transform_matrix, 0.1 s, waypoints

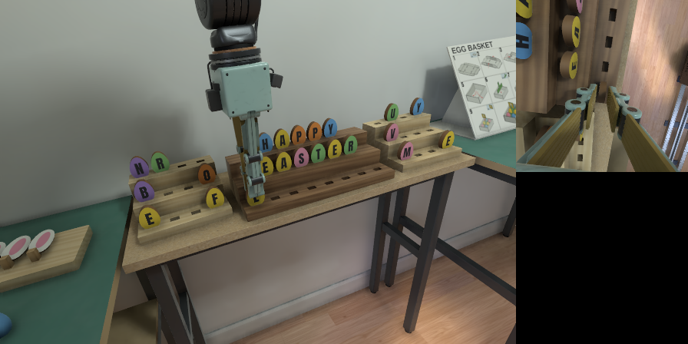R 847 116 875, 0 0 -100, -100 1 0, 21. Base. Camera 370 234 1144, 86 -24 -44, -32 -94 -11
matrix: -0.006 -1.000 0.002 0.847 -1.000 0.006 -0.002 0.116 0.002 -0.002 -1.000 0.875; gripper: 0.021
base: 0.000 0.000 0.000

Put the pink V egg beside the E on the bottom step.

matrix: 0.002 -1.000 0.003 0.847 -1.000 -0.002 -0.005 0.116 0.005 -0.003 -1.000 0.875
